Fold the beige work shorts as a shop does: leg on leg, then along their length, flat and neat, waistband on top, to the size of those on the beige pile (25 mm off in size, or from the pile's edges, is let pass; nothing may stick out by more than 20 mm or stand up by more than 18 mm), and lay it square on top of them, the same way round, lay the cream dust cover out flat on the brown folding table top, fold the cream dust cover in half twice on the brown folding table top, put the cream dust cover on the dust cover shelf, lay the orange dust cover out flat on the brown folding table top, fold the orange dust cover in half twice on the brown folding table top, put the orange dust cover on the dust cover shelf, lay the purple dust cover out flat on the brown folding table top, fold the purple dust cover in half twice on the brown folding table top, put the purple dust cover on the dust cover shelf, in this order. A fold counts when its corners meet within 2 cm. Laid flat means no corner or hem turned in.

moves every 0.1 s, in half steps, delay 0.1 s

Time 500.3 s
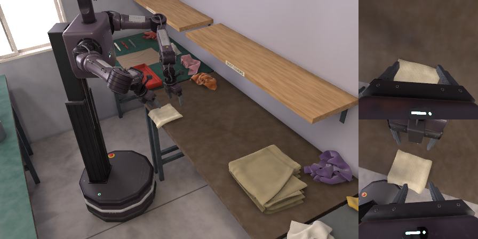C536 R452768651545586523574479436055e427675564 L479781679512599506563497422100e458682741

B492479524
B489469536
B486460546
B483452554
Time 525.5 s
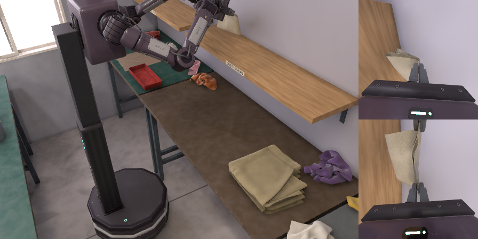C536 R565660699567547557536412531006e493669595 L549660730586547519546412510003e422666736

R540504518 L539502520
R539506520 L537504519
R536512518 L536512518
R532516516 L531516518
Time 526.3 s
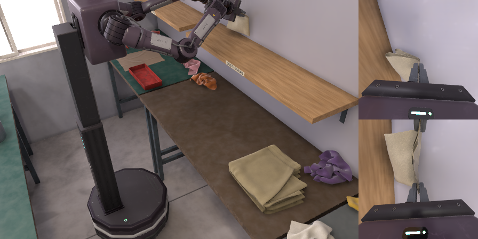C536 R578665705567547557536412531006e495663601 L562665737586547520546412510003e428661734

R492504494 L491504495
R488510492 L488510494
R484516492 L482518491
R478518491 L477522488
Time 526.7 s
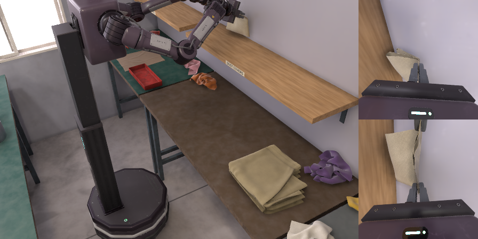C536 R576667704567547557536412531006e495665599 L560667735586547520546412510003e426663734

R475522487 L475520487
R475520487 L475520487
R475522487 L475522487
R475522487 L475522487499500502500
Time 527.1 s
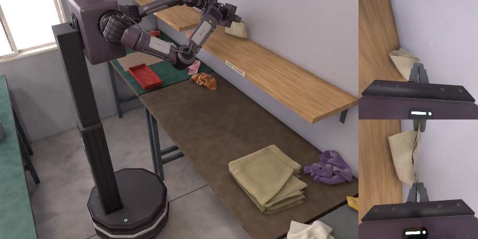C536 R571672702567547557536412531006e493670594 L555672733586547520546412510003e421667736

R475522487499500502500 L477522488
R477520488498500504500 L477520488499500502500
R478520486 L475522487498500504500
R475520487 L474520489
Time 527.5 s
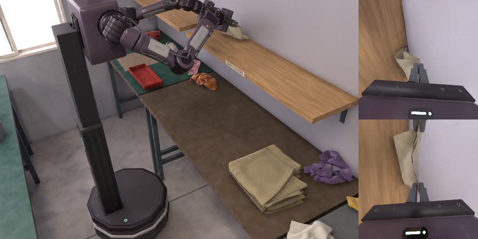C536 R566678699566549557537413532006e491673590 L550678730585549519547413511003e418670737

R474520489499498502500 L474520489501500503500
R475522487 L475520487
R475522487497500501500 L475522487499500502500
R475522487 L475522487
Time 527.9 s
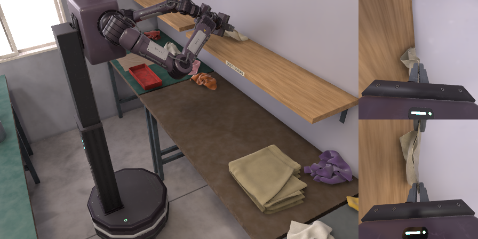C536 R561683697565550557538413533006e489676586 L545683728585550519549413511003e413673738

R477520488 L475522487
R475522487499500502500 L475520487501500503500
R475520487 L475520487
R475522487 L477520488
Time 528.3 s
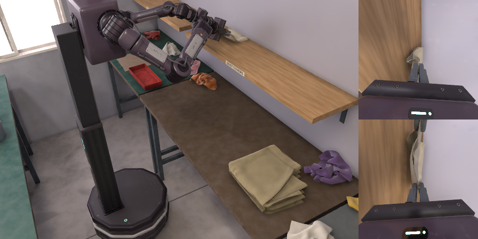C536 R556688694565551556538414533006e487678582 L540687725584551519550414511003e409675738

R475520487 L475522487
R475520487499500502500 L475518487
R473518486 L473518486
R473518486 L472518488
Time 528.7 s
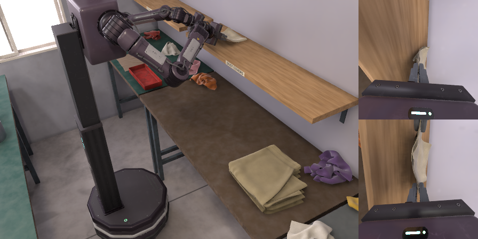C536 R551693692565552556539414534006e485680578 L535692723584551519550414511003e404677739

R473518486 L473518486
R472518485 L473516486
R472516485 L472516485
R473512486 L474516484
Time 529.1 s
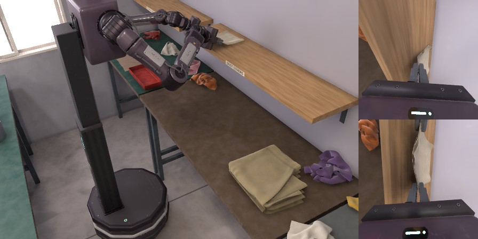C536 R545697689565552556539414534006e482681573 L529696720584551519550414511003e399678741

R479508489 L480510490
R488506494 L486506493
L493502496499500502500
R496500498
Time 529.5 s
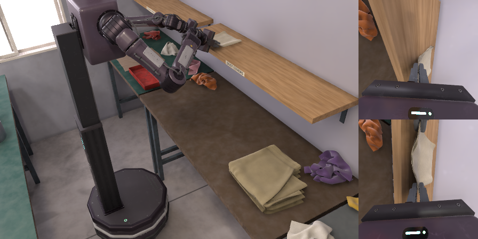C536 R542698687565552556539414534006e482681570 L526698718584551519550414511003e397678741

L498500499
hold
L496498498
hold
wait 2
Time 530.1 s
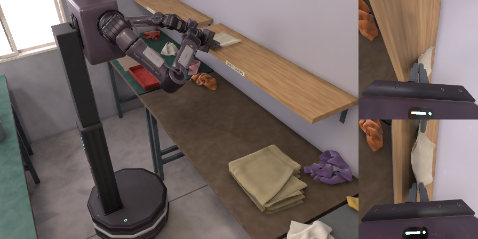C536 R542698687565552556539414534006e482682570 L526698718584552519550414511003e397678741

hold
R498498499500500500506 L498498499500500500514
L498498499500500500509
hold
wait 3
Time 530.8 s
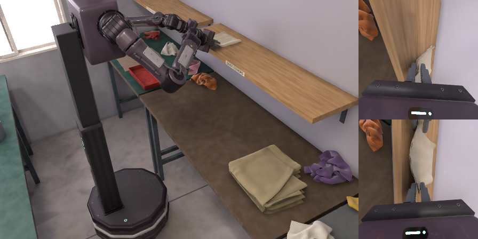C536 R542698687565552556539414534012e482682570 L526698718583552519550414512012e397678741

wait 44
R498496499500500500508 L498498499501500498508
R499494502 L500494500
R501492503501500498516 L500492500500500500516
R502490501 L503490499
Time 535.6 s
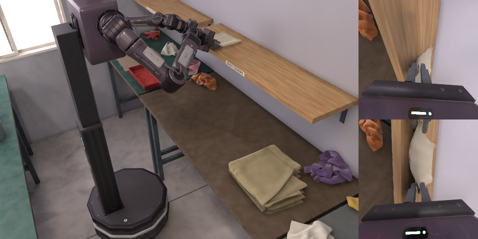C536 R542697688565551556539414533024e482681571 L527698718584551519550414511012e397678741

R500496500 L503490499
R502492501 L503490499
R503492499 L500494500
R502494496 L496496503
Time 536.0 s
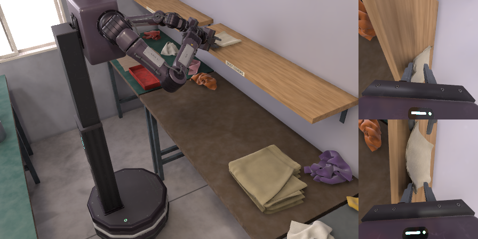C536 R543696688565551556539414534028e482681572 L528696719584551519550414511028e398678741

R500498491 L493498505
R499498488 L491498509
R501498485 L490498511
R504498484 L488498510
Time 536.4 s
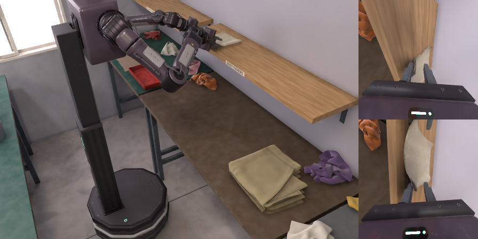C536 R544696686565551556539414534028e482681570 L527696720584551519550414511028e396678742

R504498484 L487500511
R502498483 L486500513
R501500480 L486498515
R499498479 L484498514
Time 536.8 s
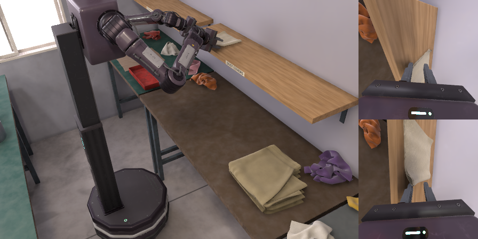C536 R545696683565551556539414534028e481681567 L524696723584551519550414511028e393677743

R498494481 L482494509
R496490482 L483490507
R490482481500500500507 L479482505500500500507
R484474478 L471474499
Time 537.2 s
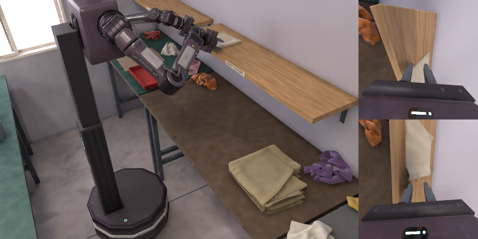C536 R545694679565551556539414534028e480680563 L521695726584551519550414511028e390677744

R478472477500500500512 L467472494500500500512
R473472479 L467472490
R467472481 L467472485
R466474483 L467474485
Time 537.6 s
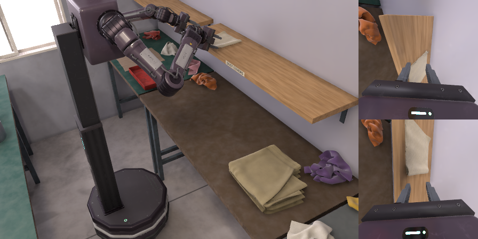C536 R540688674565551556539414533040e479680560 L514689724584551519550414511040e386676746

R472480485 L471480487
R480486490 L480486490
R488492494 L489492495
L495496497
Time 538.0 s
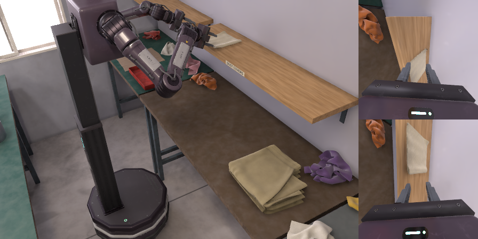C536 R534684672565551556539414533040e478680559 L509685722584551519550414511040e384676746

hold
hold
hold
R487498491499500502500 L485498494
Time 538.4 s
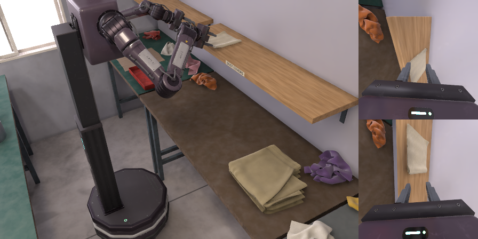C536 R534685672565551556539414534040e478680559 L509685722584551519550414511040e384676746

R475498483496500503505e489510499 L472498488499500502505
R460496473496500503500e482512495 L457496482499500506500
R450496465496500503510 L446494479499500506510
R449496463495500504500 L440496476499500506500
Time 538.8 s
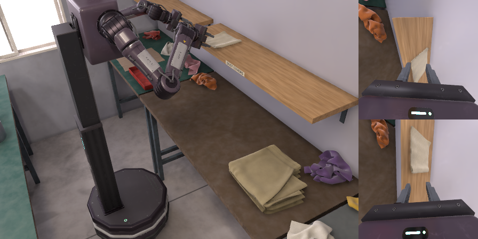C536 R528684667564554555540416535042e474682556 L502684719582554518552416512040e381676746

R450496465495500504500 L444498478499500506500
R464498475497502505500 L458498485
R479500485 L473500491498500504500
R489500495 L487500495
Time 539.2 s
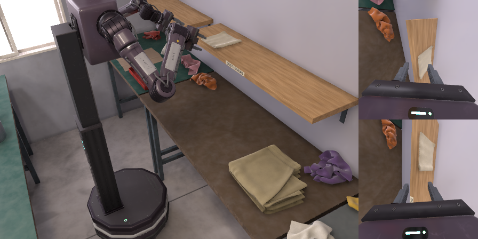C536 R519683661562557554543418537050e471685557 L491684715581556518555417512050e378677745

hold
hold
hold
hold
